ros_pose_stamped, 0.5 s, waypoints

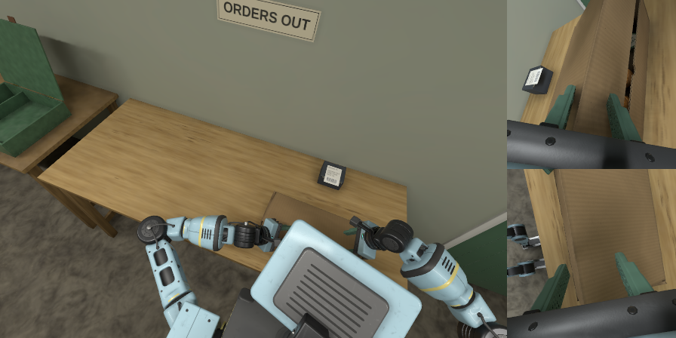R 506 -113 241, 13 36 -92, 99 0 14, 63. L 486 84 177, 53 -67 -51, -70 0 -72, 43. Base. Camera 72 129 1071, 58 17 -79, 36 -93 6
right_pose: {position: {x: 0.5064, y: -0.1134, z: 0.2411}, orientation: {x: -0.685, y: -0.702, z: -0.178, w: 0.083}}
right_gripper: {position: 0.0630}
left_pose: {position: {x: 0.4859, y: 0.0841, z: 0.1774}, orientation: {x: -0.509, y: 0.706, z: -0.493, w: 0.021}}
left_gripper: {position: 0.0435}
base: {forward: 0.0000, left: 0.0000, turn_left: 0.000}

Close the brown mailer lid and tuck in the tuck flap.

right_pose: {position: {x: 0.5040, y: -0.0670, z: 0.2253}, orientation: {x: -0.685, y: -0.701, z: -0.179, w: 0.087}}
right_gripper: {position: 0.0510}
left_pose: {position: {x: 0.4838, y: 0.0842, z: 0.1661}, orientation: {x: -0.497, y: 0.704, z: -0.506, w: 0.035}}
left_gripper: {position: 0.0422}
base: {forward: 0.0002, left: 0.0000, turn_left: 0.000}
